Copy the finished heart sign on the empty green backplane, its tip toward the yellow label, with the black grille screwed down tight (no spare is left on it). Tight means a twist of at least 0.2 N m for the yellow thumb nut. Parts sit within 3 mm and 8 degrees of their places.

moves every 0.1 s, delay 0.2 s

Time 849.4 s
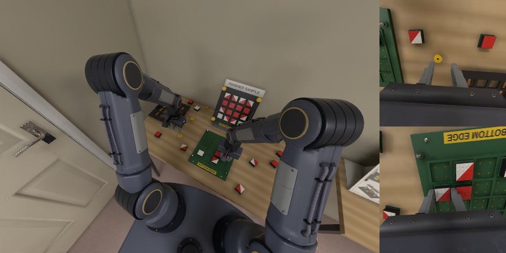C553 R544675329500600500413500549034e554548291 L478661366500600500414500552042e453543320

R506479499500500500512 L548498479500505500500
R516481500500499500500 L548499479500504500500
R532486502 L548500480500505500500
R548491503500498500500 L548500480500505500500
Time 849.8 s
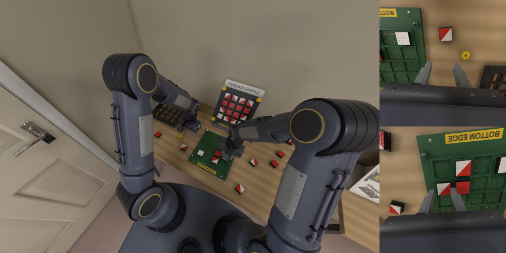C553 R546668329500600500413500549034e555545287 L497660358500600500418500558046e463542319

R559494502500498500500 L547500481500505500500
R562496502500498500500 L547500480500504500500
R562496502500498500500 L547501480500504499500
R560497503500497499500 L547501480500505499500
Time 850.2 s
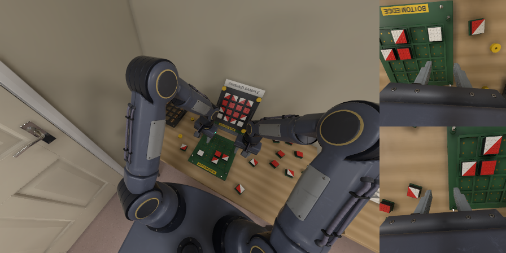C553 R566664331499600500412500547046e566544283 L517660350499600500422499563046e474543318

R561497503500497499500 L547502480500505500500
R561498503 L547502480500505500500
R562499503500498500500 L547503480500505499500
R561500503500497500500 L547503480500505499500
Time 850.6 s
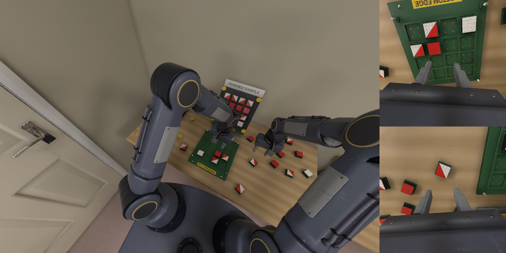C553 R591663332500600500410500544046e579547280 L536661342499600500427499568046e487546316

R560501503 L546504481500505500500
R560502503500498499500 L547504480500505500500
R561503503500498499500 L547505480500505500500
R559503503501497499500 L546505480500504499500
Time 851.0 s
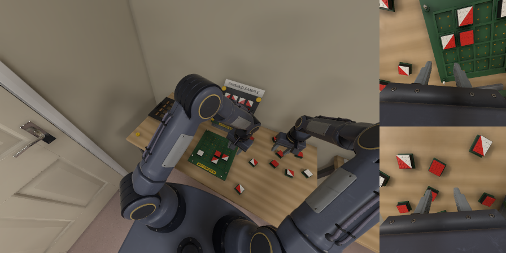C553 R617664334499600500409500541046e591553279 L556663335499600500432499573046e499552313

R558503503 L544505481500504499500
R551503503500498500500 L539504483500504499500
R540507503 L530508487500504499500
R526515501500499499500 L519516492
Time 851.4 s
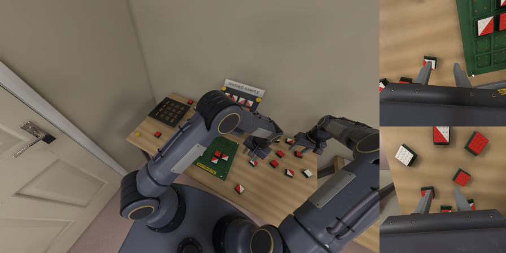C553 R642666335500600500407500538046e601563281 L575665327500600500436500577046e512561309

R513516500 L510516495500501500500
R504508500 L503508498
hold
hold
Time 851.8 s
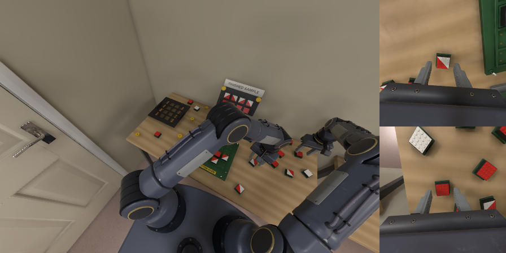C553 R652671336500600500407500536046e607573283 L583671324499600500439500579046e519569307

hold
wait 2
R497498500 L498499500
L497499500
hold
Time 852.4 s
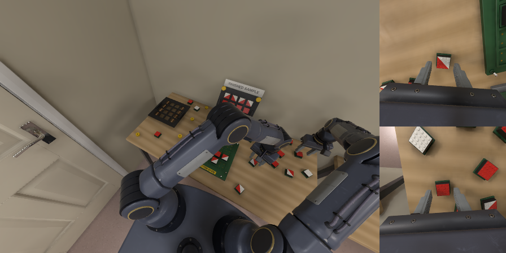C553 R652671336500600500407500536046e607574283 L583671324500600500439500579046e519569307

hold
hold
L500509500
R499499500 L501518501
L500519501
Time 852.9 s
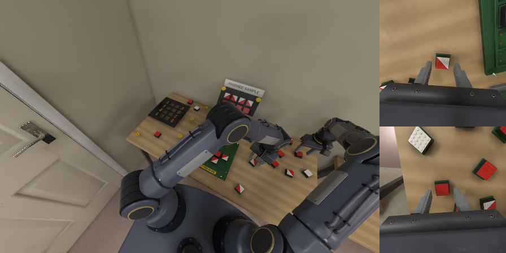C553 R651671336500600500407500536046e607573283 L583671324500600500439500579046e519569307

L499510500500500499482
L499504500
hold
hold
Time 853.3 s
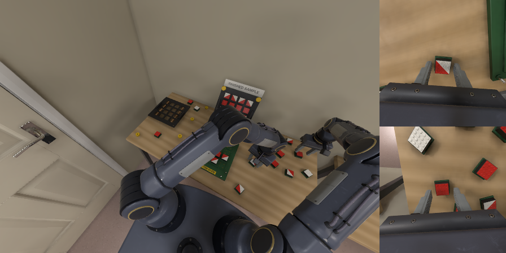C553 R652671336500600500407500536046e607574283 L583678324500600500439500579044e521573308

L498497499
L495486500
L490473502500499500500
L478466506500497500500
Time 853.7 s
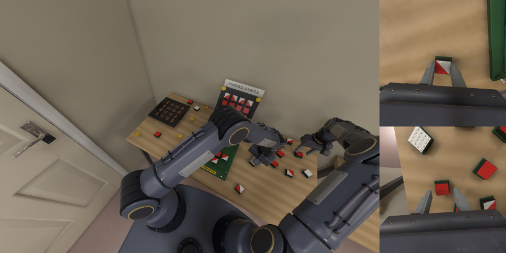C553 R652671336500600500407500536046e607574283 L583677324500600500439500579031e521573308

L465469510500494500500
L453479514500492500500
L447489516500491500500
L443495517500491501500
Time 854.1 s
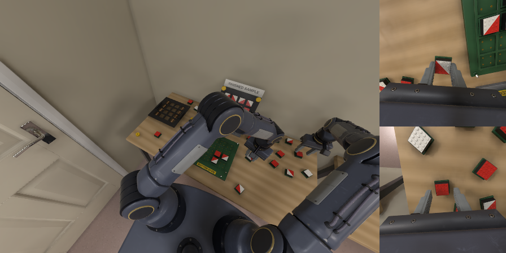C553 R652671336500600500407500536046e607574284 L573665327501600500434500575031e513562309

L441497518500491501500
L442498517500491500500
L441500518500490500500
L443502517500490500500
